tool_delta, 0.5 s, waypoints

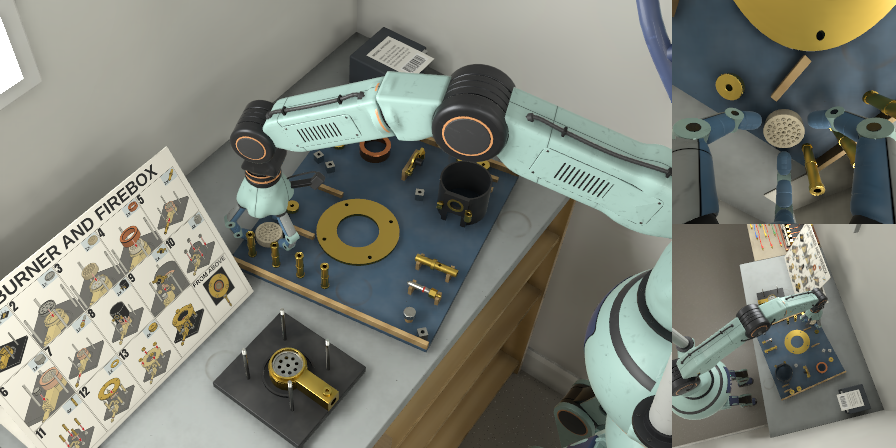R -122 1204 947, 0 100 1, -30 0 -95, 57, tips 0 -36 138, 32 18 138, -32 19 139. Base. Camera 1229, 0 78 62, 100 0 0

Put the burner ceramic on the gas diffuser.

R500500508500500500491t500505496i495497498m504497498
